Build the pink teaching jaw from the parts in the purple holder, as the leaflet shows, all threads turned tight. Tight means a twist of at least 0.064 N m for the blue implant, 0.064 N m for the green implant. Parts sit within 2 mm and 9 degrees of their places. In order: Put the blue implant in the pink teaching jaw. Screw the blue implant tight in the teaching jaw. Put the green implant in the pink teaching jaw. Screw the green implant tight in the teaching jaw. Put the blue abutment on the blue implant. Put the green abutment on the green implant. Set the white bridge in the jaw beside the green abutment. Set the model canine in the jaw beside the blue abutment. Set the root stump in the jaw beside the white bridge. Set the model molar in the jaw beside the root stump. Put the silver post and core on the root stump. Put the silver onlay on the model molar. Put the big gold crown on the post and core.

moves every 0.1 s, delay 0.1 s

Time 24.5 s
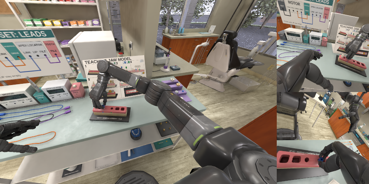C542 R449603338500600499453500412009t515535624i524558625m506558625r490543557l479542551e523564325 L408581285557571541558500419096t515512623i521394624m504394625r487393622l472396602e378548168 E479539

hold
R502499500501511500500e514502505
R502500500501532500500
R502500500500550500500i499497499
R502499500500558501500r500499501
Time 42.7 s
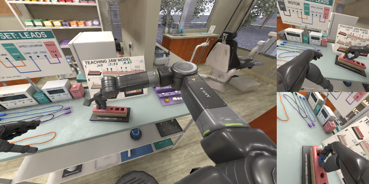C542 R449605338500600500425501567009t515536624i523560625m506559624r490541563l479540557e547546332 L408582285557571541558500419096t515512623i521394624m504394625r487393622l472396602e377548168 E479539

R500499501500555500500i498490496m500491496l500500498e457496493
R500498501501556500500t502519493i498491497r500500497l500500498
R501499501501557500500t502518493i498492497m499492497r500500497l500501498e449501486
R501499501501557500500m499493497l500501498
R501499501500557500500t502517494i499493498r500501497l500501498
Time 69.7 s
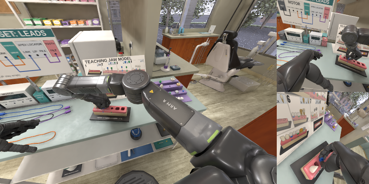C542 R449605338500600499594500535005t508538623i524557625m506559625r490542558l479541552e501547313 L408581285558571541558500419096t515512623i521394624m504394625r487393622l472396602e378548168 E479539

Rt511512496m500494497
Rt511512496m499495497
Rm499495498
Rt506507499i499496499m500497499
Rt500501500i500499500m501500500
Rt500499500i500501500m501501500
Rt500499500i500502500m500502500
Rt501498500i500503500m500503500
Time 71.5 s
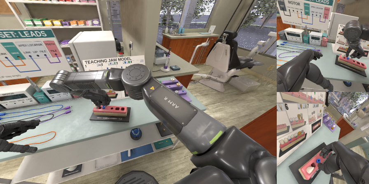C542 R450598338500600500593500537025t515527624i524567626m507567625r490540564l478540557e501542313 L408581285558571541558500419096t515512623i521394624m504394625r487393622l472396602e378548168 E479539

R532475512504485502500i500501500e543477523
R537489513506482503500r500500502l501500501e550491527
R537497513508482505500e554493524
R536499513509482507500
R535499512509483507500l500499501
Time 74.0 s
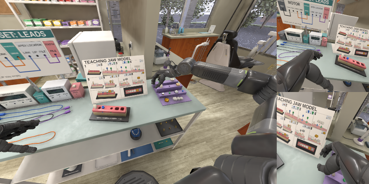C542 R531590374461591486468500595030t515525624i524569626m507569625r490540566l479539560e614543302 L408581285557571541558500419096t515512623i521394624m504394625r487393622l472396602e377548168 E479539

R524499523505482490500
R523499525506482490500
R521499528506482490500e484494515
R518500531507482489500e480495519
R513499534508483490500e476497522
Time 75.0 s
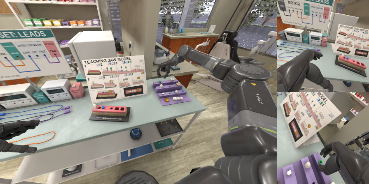C542 R548591404497600497422500563030t515525624i524569626m507569625r490540566l479539560e595542319 L408581285557571541558500419096t515512623i521394624m504394625r487393622l472396602e377548168 E479539

R503520520503493498500
R502525513502495499500
R502526508
R501525504
R501519502500500500500
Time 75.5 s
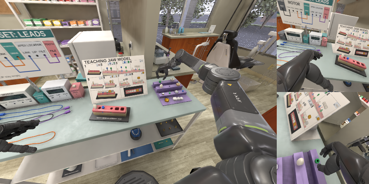C542 R549602412500600500416500555030t515525624i524569626m507569625r490540566l479539560e583549325 L408581285557571541558500419096t515512623i521394624m504394625r487393622l472396602e377548168 E479539

hold
R500502499
hold
R500499499
hold
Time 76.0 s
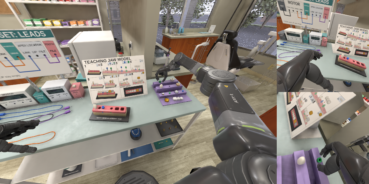C542 R549606412500600500416500555030t515525624i524569626m507569625r490540566l479539560e582552326 L408581285557571541558500419096t515512623i521394624m504394625r487393622l472396602e377548168 E479539

hold
hold
R499499500
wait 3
R500503499
R499507499
R500509499
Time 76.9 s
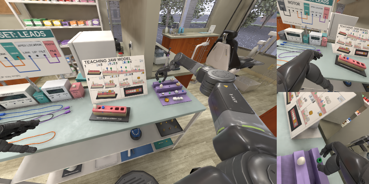C542 R549606412500600500416500555030t515525624i524569626m507569625r490540566l479539560e581552326 L408581285557571541558500419096t515512623i521394624m504394625r487393622l472396602e377548168 E479539

R500508500
R500505500
hold
hold
Rt500503500i500497500m500498500
Rt500505500i500495500m500495500
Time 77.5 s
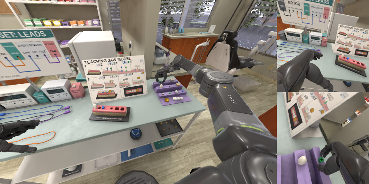C542 R548609412500600500416500555030t515525624i524569625m507569625r490540566l479539560e581554326 L408581285557571541558500419096t515512623i521394624m504394625r487393622l472396602e377548168 E479539

Rt500505500i500495500
Rt500505500i500494500m500495500
Rt500505500i500495500m500495500
Rt500501500i500499500m499500500
Rt501506498i499496499m500497499r500500499l500501499
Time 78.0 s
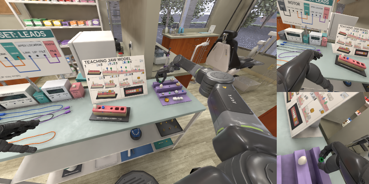C542 R548609412500600500416500555017t515531625i524562626m507562625r490540566l479539560e581554326 L408581285557571541558500419096t515512623i521394624m504394625r487393622l472396602e377548168 E479539

Rt501512497i499494498m500495498r500500497l501500497
Rt501514496i499493498m500493498
Ri499493498r500500497l501500497
Rr500500497l501500497
Rt501510497i499495498
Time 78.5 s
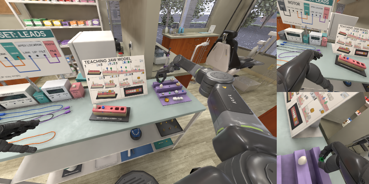C542 R548609412500600500416500555012t515534624i524560625m506561625r491540563l479539556e581554326 L408581285557571541558500419096t515512623i521394624m504394625r487393622l472396602e377548168 E479539

Rr500500497l500500498
Rt500509497m500495498r499500497l500500498
R501493500t500508498i500496499m500496498l500500498
R501481500r500501497l500501498e501488500
R500466499r500501498e503480500
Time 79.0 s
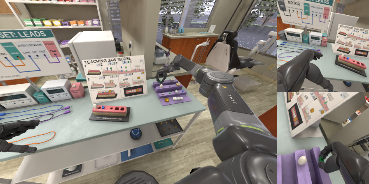C542 R549608412500600499416501555013t515533624i524560625m507561625r490540559l479539553e581553326 L408581285557571541558500419096t515512623i521394624m504394625r487393622l472396602e377548168 E479539

R499455496500499501500t501506498i499498499m499497499
R497452487499496501500r499501499l500501500
R495453475498493502500t501505499i499498500r500502500
R493462463494490503500t501506499m500497499
R492477454490488505500t501508498i499496499m500496499r500501500l500501500
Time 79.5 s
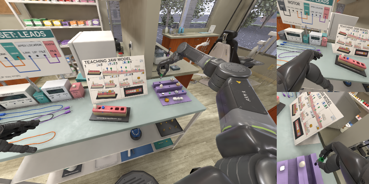C542 R547588406499600498413500549013t515533624i524560625m506561625r490542557l478541552e586544324 L408581285557571541558500419096t515512623i521394624m504394625r487393622l472396602e377548168 E479539

R490489451486486506500i499495498r500501499l500501499e517496491
R489496450484485507500t501509497m500495498
R486499453483485506500t501508498i500496499
R482501455483485505500t500507498
R477501459484485504500
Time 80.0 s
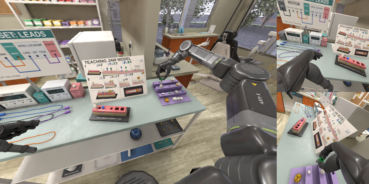C542 R542583382493596474404500528012t515533624i524560625m506561625r490543557l478542551e595542319 L408581285557571541558500419096t515512623i521394624m504394625r487393622l472396602e377548168 E479539

R472501462484484504500i499497499m500496499
R467500465485483503500t500506498m500497499l500500501e481503512
R462501467486483501500t501505499i500498499r500499501e476501513
R455500468490482500500t501504499i500498500m500497499r500499502l501499502e473501513
R449500469496481500500i500499500l501499502e470500514
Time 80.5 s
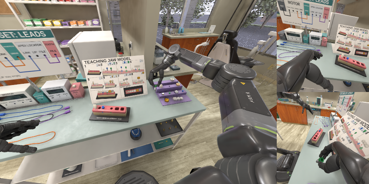C542 R527584364500587451400500501013t515533624i524559625m506561625r490543557l478542552e589544322 L408581285557571541558500419096t515512623i521394624m504394625r487393622l472396602e377548168 E479539

R446499471502480501500r500499502l501499502e471499511
R448498474508482502500m500498499e474494509
R451498477512483503500
R454498480515484504500
R454499481515485506500
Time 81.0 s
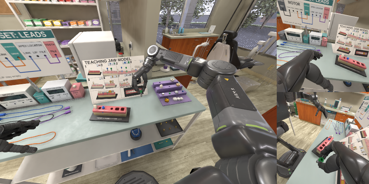C542 R503584351512591461404500471014t515533624i524560626m506561625r490541560l479541554e576543328 L408581285557571541558500419096t515512623i521394624m504394625r487393622l472396602e378548168 E479539

R454498482515485507500e477494505
R455498483514485507500e476494504
R455498483514485507500e473495504
R456499483513485508500e473495503
R456499483512486509500
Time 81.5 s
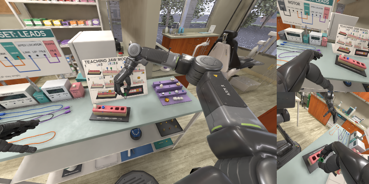C542 R480583344509599487415500447014t515533624i524560626m506561625r490541560l479541554e564540330 L408581285557571541558500419096t515512623i521394624m504394625r487393622l472396602e378548168 E479539

R461504485509487508500
R467508487506489506500
R476515491503491503500
R483521494502494502500
R490525497e489511501
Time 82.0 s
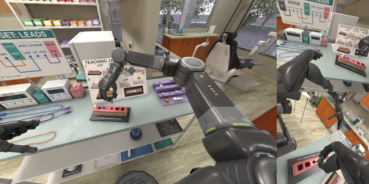C542 R463588338501600499427500432014t515533624i524560626m506561625r490541560l479541554e551542331 L408581285557571541558500419096t515512623i521394624m504394625r487393622l472396602e378548168 E479539

R496524499500499501500e495511501
R500519499e497508501
R501510499500499500500
hold
hold
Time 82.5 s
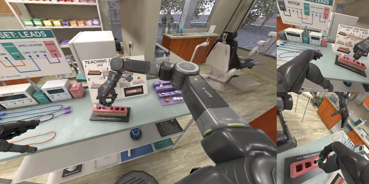C542 R461597337500600500429500430014t515533624i524560626m506561625r490541560l479541554e548546331 L408581285557571541558500419096t515512623i521394624m504394625r487393622l472396602e378548168 E479539

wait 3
R502499500
hold
R502499500
hold
hold
R502500500
R503501500
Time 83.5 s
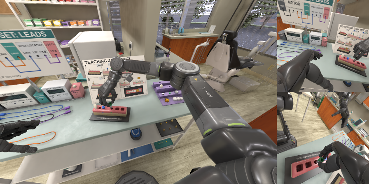C542 R461597337500600500429500430014t515533624i524560626m506561625r490541560l479541554e548546332 L408581285557571541558500419096t515512623i521394624m504394625r487393622l472396602e378548168 E479539

R503505500
R502509500
R502512500
R501512500
R501511500
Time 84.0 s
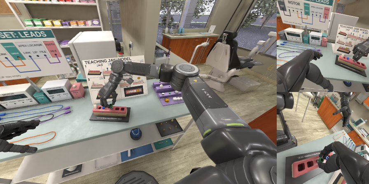C542 R462601337500600500429500430014t515533624i524560626m506561625r490541560l479541554e549548332 L408581285557571541558500419096t515512623i521394624m504394625r487393622l472396602e378548168 E479539

R501509500
R501505500
hold
hold
R501500500500521500500t500505499i499497499m500497499e518492500
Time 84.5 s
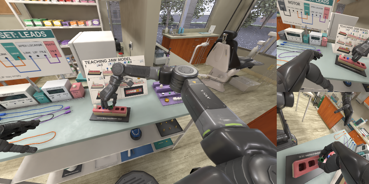C542 R462604338500600500429500430013t515533624i524560626m506561625r490541560l479541554e549550332 L408581285557571541558500419096t515512623i521394624m504394625r487393622l472396602e378548168 E479539

R501500500500542500500
R502499500500550501500t500506499e535471497
R502499500500546501500t500505499e521462495
R501499500500542501500t501505499
R501500500500537500500t501503499e499454491
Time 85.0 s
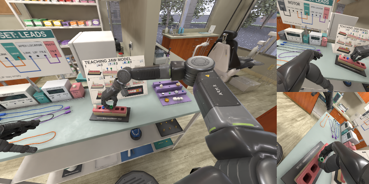C542 R462604337500600500401500486013t514533624i523560625m506561625r490541560l479541554e559541331 L408581285557571541558500419096t515512623i521394624m504394625r487393622l472396602e377548168 E479539

R501499501500533500500i500498499
R501500501500532500500t501503499m500497499e490472493
R502500500500534500500r499500501l500500501e496496499
R501500500500538500500t501505499m500496499e498516505
R501499501500541501500t501506498i499497499m499495498r499500500l500500499e494523507
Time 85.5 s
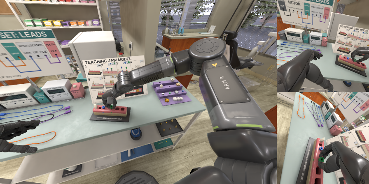C542 R462604337501600500409501541013t515533624i524560625m507562625r490541560l479541554e558526328 L408581285558571541558500419096t515512623i521394624m504394625r487393622l472396602e378548168 E479539

R501499501500547501500t501507498i499496499r500501498
R501499501500553500500l500501498e465503501
R501499501500556500500i499495499r500501498l500501498
R501499501501557499500r500501498e450498495
R501499501500557500500e448499492
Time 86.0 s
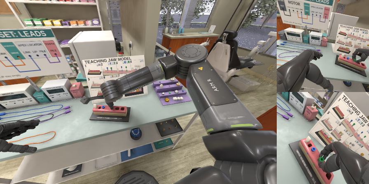C542 R462603337499600499469500595012t515533624i524560625m506560625r490542558l478541552e547531329 L408581285558571541558500419096t515512623i521394624m504394625r487393622l472396602e378548168 E479539

R502499501500557499500
R502499501500557499500t501506499i499497499m501498499e453505488
R502499501500557499500t501505499i499498499e454509487
R502499501501557500500m500499500r500499501l501499501
R501498500501556500500t501505499i500499500r500499502e469530492
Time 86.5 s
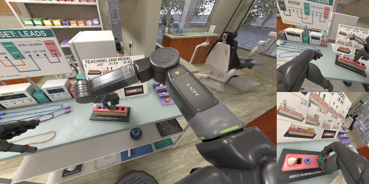C542 R462604338500600500560500580013t515532624i524559625m506559624r490543557l478542552e524533325 L408581285557571541558500419096t515512623i521394624m504394625r487393622l472396602e378548168 E479539

R502500500500556500500t501504499m500499500l501499502
R502500500499555500500m500500499r500499502e474517489
R502499500500545499500t501503499m500501500r500499502l500500502e477501487
R502499500500532499500r500499503l500499502e481491488
R502500499500524500500l500499502e481475484 Le501500500
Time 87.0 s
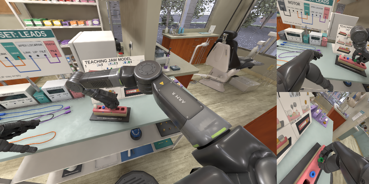C542 R462604337501600500600499508014t515531625i524559626m506560624r490541560l479540554e511542320 L408581285557571541558500419096t515512623i521394624m504394625r487393622l472396602e378548168 E479539

R502499500500522500500t501505499e477465477 Le501500499
R502498501501522501500t501504499m500499500e476468474
R501498501500516501500t501502500i500499500e483483481
Rt501500500i500501500m500501500r500500499l500500499
Rt500499500i500501500m500502500
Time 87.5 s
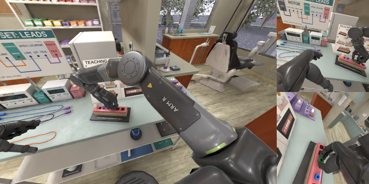C542 R462604338500600500597500475014t514531625i524559626m506560625r490541562l478539556e502531311 L408582285558571541558500419096t515512623i521394624m504394625r487393622l472396602e378548168 E479539

R502499500500500500500t500498500i500502500m500503500
Rt500497500i500503500m500503500
Rt501496500i500504500m500503500
Rt501498500r500500501
Ri500504500r500500502l501500502
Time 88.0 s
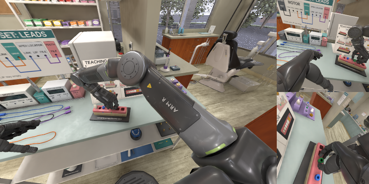C542 R462604338500600500597500474022t515527625i524563626m506564625r490541561l478539555e501530311 L408581285557571541558500419096t515512623i521394624m504394625r487393622l472396602e378548168 E479539

Rt500501500i500502500m500501501l501500503
R501500500500498500500r500500502l501500504
R502500500500481500500r500500502l500500502e505496503
R502500500500459500500m500501500r500500502l500500502e515493510
R501499500500444500500r500500502e528495518
R501498500500439501500e535501524
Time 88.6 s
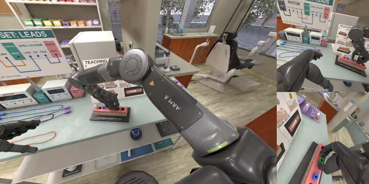C542 R463604338501600500600499499024t515527625i524566626m506565626r490540564l479539559e504529312 L408581285558571541558500419096t515512623i521394624m504394625r487393622l472396602e378548168 E479539

R501498500500438501500e540509527
R500498501500438501500e542509524 Le500502498
R500499501501438501500
R500500500501438500500
R501499500501438500500
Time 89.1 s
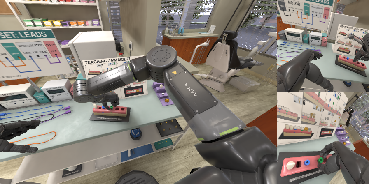C542 R462604338500600499552501585024t515527625i524566626m506566625r490540566l479539560e523530324 L408581285557571541558500419096t515512623i521394624m504394625r487393622l472396602e378549168 E479539

R502499500500439500500e551492510
R502499500500438501500
R502500500500438501500e554501506
R502500501500443500500
R501500501500449500500
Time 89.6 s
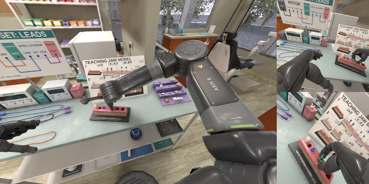C542 R462604337500600500452500588024t515527625i524566626m506566625r490540566l479539560e547528329 L408581285558571541558500419096t515512623i521394624m504394625r487393622l472396602e378549168 E479539

R501499501499454500500e525503500
R501500501499459501500
R501499502499463501500
R501500502499465501500
R500500502500464500500e506537507
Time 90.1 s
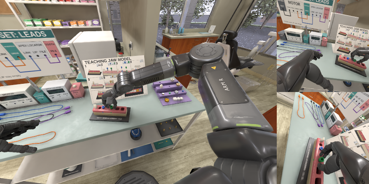C542 R462604337501600500405501531024t515527625i524566626m506566625r490540566l479539560e559530329 L408581285557571541558500419096t515512623i521394624m504394625r487393622l472396602e378549168 E479539

R500500502500461500500e502552508 Le500499501
R501500501500459501500e496558506
R502498501500454501500e483552503
R502501500500447500500
R501500499500453500500
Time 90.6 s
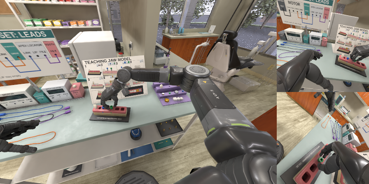C542 R462604338500600500406500466024t515527625i524566626m506566625r490540566l479539560e559552331 L408581285557571541558500419096t515512623i521394624m504394625r487393622l472396602e378548168 E479539

R500498499500472501500
hold
hold
hold
R501499501
